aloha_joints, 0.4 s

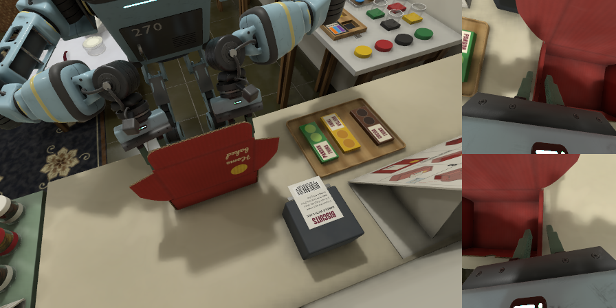R joints 109 34 -77 111 54 -87 60, 570 -112 80, 49 7 -87, 23 -97 5, 30. L joints 120 30 -91 108 57 -83 77, 583 99 80, 52 0 -86, -4 -100 -2, 26. Torso joints 327. Base. Camera 913 -13 568, -53 11 -84, 33 94 -8
[2.091, 0.524, -1.581, 1.878, 0.988, -1.443, 1.347, 0.23, 1.894, 0.590, -1.338, 1.944, 0.939, -1.525, 1.048, 0.28, 0.327, 0.000, 0.000, 0.000]

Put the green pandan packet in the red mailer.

[2.185, 0.633, -1.488, 1.835, 1.278, -1.535, 1.162, 0.23, 1.935, 0.647, -1.305, 1.930, 1.122, -1.463, 0.694, 0.28, 0.328, 0.000, 0.000, 0.000]
